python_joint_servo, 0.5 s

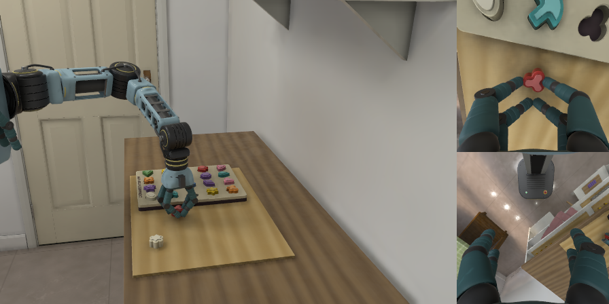R joints 119 28 -80 120 125 -96 6, 283 -37 1220, 0 0 -100, 0 100 0, 112, tips 19 -66 131, 19 66 131, -19 66 131, -19 -66 131. L joints 91 76 -109 104 -95 72 81, 433 387 936, 0 0 -100, 60 80 1, 26, tips 19 21 131, 19 -21 131, -19 -7 128, -19 8 128. Torso joints 774. Base. Camera 1051 -463 1513, -45 82 -36, 87 48 2
right.servo_j([2.084, 0.488, -1.396, 2.093, 2.175, -1.683, 0.111])
right.gripper.move(0.112)
right.move_thumb(0.019, -0.066, 0.131)
right.move_index(0.019, 0.066, 0.131)
right.move_middle(-0.019, 0.066, 0.131)
right.move_ring(-0.019, -0.066, 0.131)
left.servo_j([1.587, 1.330, -1.910, 1.810, -1.654, 1.252, 1.418])
left.gripper.move(0.026)
left.move_thumb(0.019, 0.021, 0.131)
left.move_index(0.019, -0.021, 0.131)
left.move_middle(-0.019, -0.007, 0.128)
left.move_ring(-0.019, 0.008, 0.128)
torso.move(0.774)
base.move(0.000, 0.000, 0.000)

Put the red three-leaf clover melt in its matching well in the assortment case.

right.servo_j([2.084, 0.486, -1.396, 2.091, 2.175, -1.683, 0.111])
left.servo_j([1.629, 1.460, -1.845, 1.727, -1.597, 1.358, 1.303])
left.gripper.move(0.011)
left.move_thumb(0.019, 0.012, 0.128)
left.move_index(0.019, -0.006, 0.126)
left.move_middle(-0.019, -0.006, 0.127)
left.move_ring(-0.019, 0.006, 0.127)
